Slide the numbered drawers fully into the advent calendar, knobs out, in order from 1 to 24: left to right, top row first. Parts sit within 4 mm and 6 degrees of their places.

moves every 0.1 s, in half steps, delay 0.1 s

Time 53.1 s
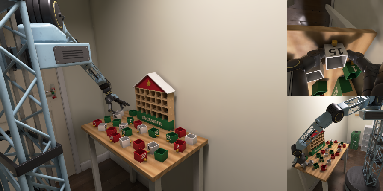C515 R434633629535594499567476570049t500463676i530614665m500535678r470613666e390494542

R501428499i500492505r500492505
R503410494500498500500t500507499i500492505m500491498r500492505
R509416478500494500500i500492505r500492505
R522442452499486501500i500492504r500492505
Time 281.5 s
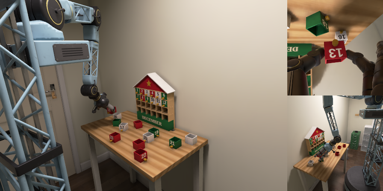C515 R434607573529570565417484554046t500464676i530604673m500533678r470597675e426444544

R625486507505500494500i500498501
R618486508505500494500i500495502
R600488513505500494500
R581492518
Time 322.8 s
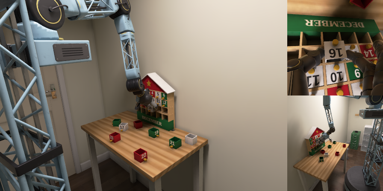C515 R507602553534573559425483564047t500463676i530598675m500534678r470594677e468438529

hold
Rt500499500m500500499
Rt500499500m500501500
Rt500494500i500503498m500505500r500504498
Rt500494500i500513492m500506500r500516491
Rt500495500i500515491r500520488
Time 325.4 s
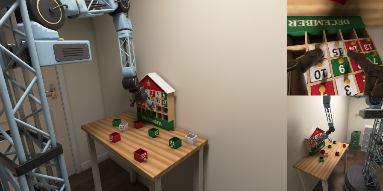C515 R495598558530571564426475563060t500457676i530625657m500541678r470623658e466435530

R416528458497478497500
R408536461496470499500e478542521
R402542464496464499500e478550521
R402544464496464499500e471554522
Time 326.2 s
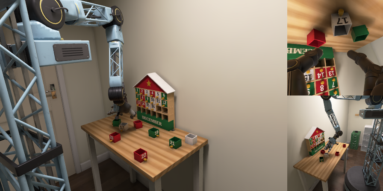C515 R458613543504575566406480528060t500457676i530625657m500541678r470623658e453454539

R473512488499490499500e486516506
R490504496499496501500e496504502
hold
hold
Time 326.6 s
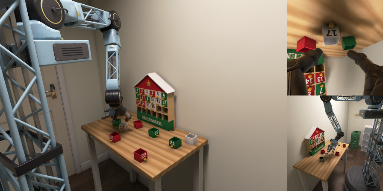C515 R452615541500575566404481521060t500457676i530625657m500541678r470623658e451456539

hold
hold
R505522513
R508544524
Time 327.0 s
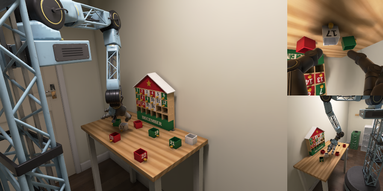C515 R453617541499575566404481521060t500457676i530625657m500541678r470623658e451457539

R507556522
R503556508
R500552500501502499500
R500548497
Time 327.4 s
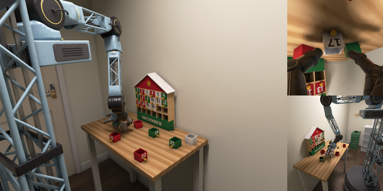C515 R454628544500575566404481521060t500457676i530625657m500541678r470623658e451468539

R500530500
hold
hold
hold
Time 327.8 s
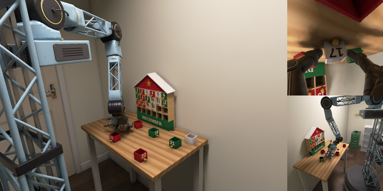C515 R454632544500575566404481522060t500457676i530625657m500541678r470623658e451472539

Rt500502500m500498500
Rt500505500m500495500
hold
Rt500505500m500495500
Rt500505500m500495500
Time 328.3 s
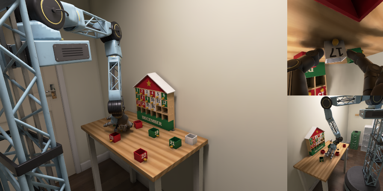C515 R454632544500575566404481522051t500462676i530625657m500536678r470623658e451472539

Rt500505500m500495500
Rt500502499i500498502m500496499r500500499
Ri500493506m500496499r500498502
Rt500503499m500494499r500496503
Ri500493506m500495499r500498502
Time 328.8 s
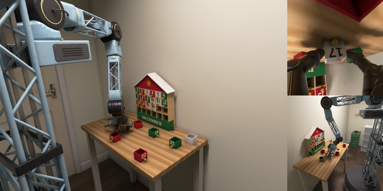C515 R454632544500575566404481522049t500462676i530620661m500534678r470619662e451472539

Rt500504500i500494505r500498501
hold
Ri500498501r500501499
R500496500t500505499i500501499m500494499
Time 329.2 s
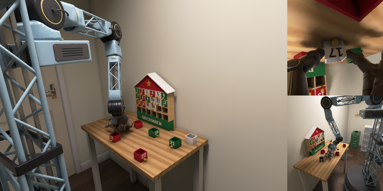C515 R454632544500575566404481522048t500463676i530614666m500534678r470613667e451472539

R500472500t500509498i500499500m500488497r500503497
R500444500t500514497i500494504m500481495r500501499
R501422499i500492505m500480495r500499501
R508416497i500492505r500499501
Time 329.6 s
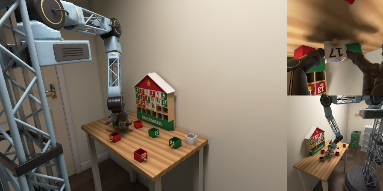C515 R454622544500575566404481522046t500464676i530610668m500533678r470610669e450462540

R536424490503508500500i500492505r500499501
R570438480506516497500i500492505
R597458472508520494500i500492504r500498501
R609470468511522494500e568494471
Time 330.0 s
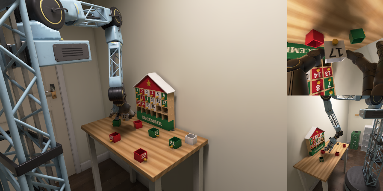C515 R466609541508573568406482530046t500464676i530601674m500533678r470608671e456451537

R615478464511526494500e575498466
R618480464510526493500i500496502
R613482469508524491500
R605482475507522493500
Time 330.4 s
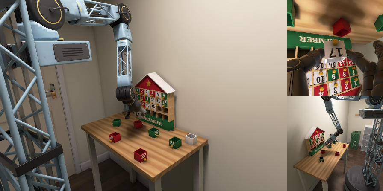C515 R490604534523568570412484545046t500464676i530596676m500533678r470603673e470451530

R591484487507518493500
R578490498505514494500
R560494515
R543496527
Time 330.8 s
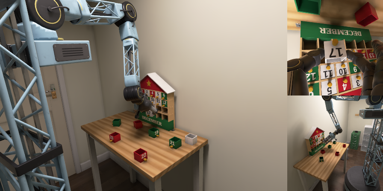C515 R506602533532564570416485553046t500464676i530594677m500533678r470603673e477450526

R523498519
hold
hold
hold
hold
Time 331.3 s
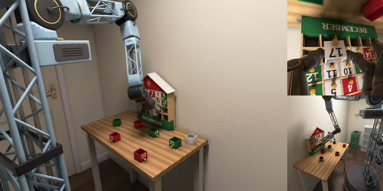C515 R509602536533564569416486553046t500464676i530594677m500533678r470603673e477449526

R503502503500502500500
R506502505
R509502508
R510502507
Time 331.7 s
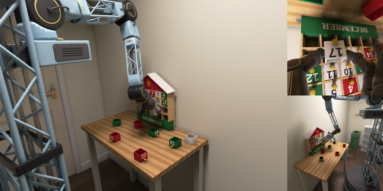C515 R510602537533564569417486553046t500464676i530594677m500533678r470603673e477449526

R512502505
R510502504
R510504504
R509502505497504503500
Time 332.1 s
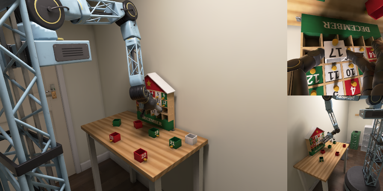C515 R513603538533564569417486553046t500464676i530594677m500533678r470603673e477449525

R507496507493508507500
R506492511490510510500
R503492511490510510500
R506494511493510507500
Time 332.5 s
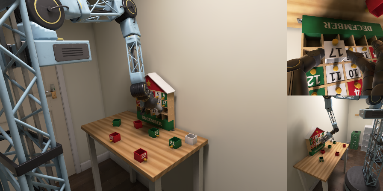C515 R514602539533570564421484559046t500464676i530594677m500533678r470603673e476443525

R506496511495508506500
R506496511495508506500
R505496510
R505498507499504501500
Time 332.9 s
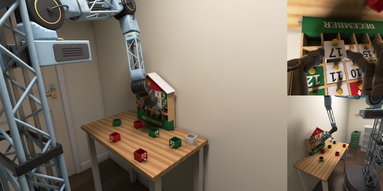C515 R515602542534573560425483564046t500464676i530594677m500533678r470603673e475439525

R504500504499502501500
R504500504
hold
R500500500
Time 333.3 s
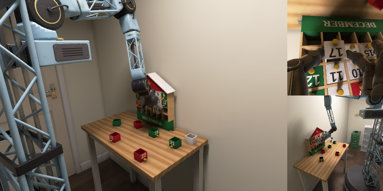C515 R516602542534573559426483565046t500464676i530594677m500533678r470603673e475439525

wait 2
Rt500509498m500488497r500503498
Rt500502500m500497500r500501500
Rt500499500m500501500
hold
Rt500499500
Rt500499500m500500499
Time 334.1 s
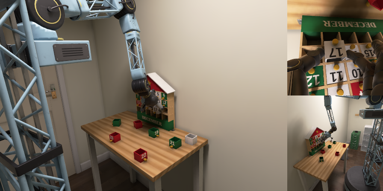C515 R516602542534573559426483565050t500462676i530594677m500535678r470604673e475439525

Rt500496500i500504498m500504500r500501500
Rt500494500i500515492m500506500r500510493
Ri500519489r500512492
Rt500497500i500519488r500516488
R496498496t500499500i500516489m500501500
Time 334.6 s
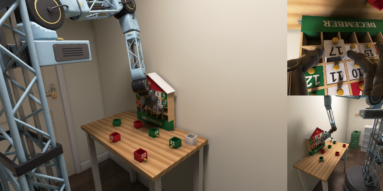C515 R516602542534573559426483565060t500457676i530609669m500540678r470610669e475439525

R482494484504500504500i500512491r500509493
R466490474509500505500r500505495
R457488476510498507500i500503497r500504496
R453490492507498507500e510496493
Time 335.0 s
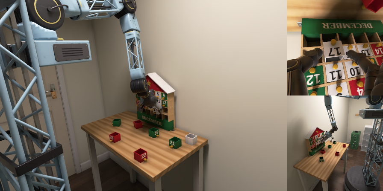C515 R511600539532572561426478564060t500457676i530623658m500541678r470621660e477438523

R455494519i500501499
R466498540i500504496
R487498543
R511496535i500504496
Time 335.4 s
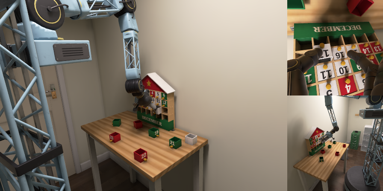C515 R503599543530571563426475563060t500457676i530622660m500541678r470624657e474437525

R525494526i500504496
R528496523i500503497
R525498523
R521498519
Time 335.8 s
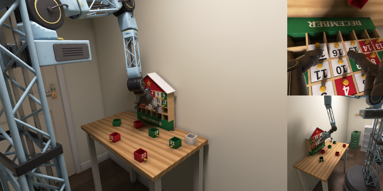C515 R508598549530571563426475563060t500457676i530621660m500541678r470624657e475436524

R515498511
Ri500503497
hold
hold
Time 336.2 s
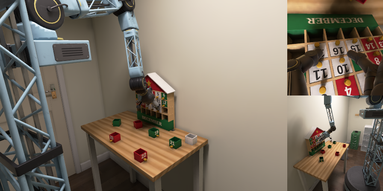C515 R509598550530572563427475564060t500458676i530620661m500541678r470624657e475435524

R484500485i500503497
R458500469501500499500
R427506470501508499500
R408512491499518499500i500503497
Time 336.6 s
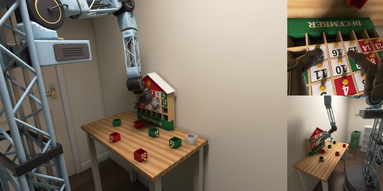C515 R502598546532571563428475565060t500457676i530619662m500541678r470624657e472436526

R394522517497528500500e417520548
R389524534497536500500i500503497e400516552
R391524541497538500500i500507494
R391524544496538499500
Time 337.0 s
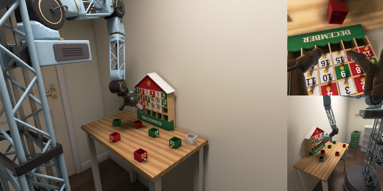C515 R481603551545572553445476580060t500457676i530618663m500541678r470624657e453439536

R393526545496538499500
R393526545494538500500e385514533
R396524545496540502500e402514524
R394522546496540502500e450522513
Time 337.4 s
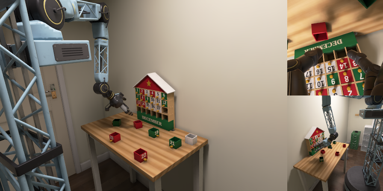C515 R461608560557573537468478592060t500457676i530625657m500541678r470625657e431442543

R394524546496538502500e482532508
R394526546496538502500e472542510
R396524548497538503500e454544512
R407520542497534503500e455542510
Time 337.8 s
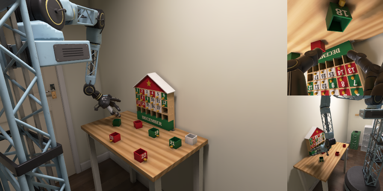C515 R439613569564575519495480598060t500457676i530625657m500541678r470625657e424450545

R432514529499524501500e470530505
R467508513499512501500
R490502505
hold
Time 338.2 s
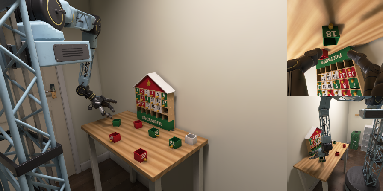C515 R430615573565575510506482598060t500457676i530625657m500541678r470625657e420455546

hold
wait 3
R503500500
hold
hold
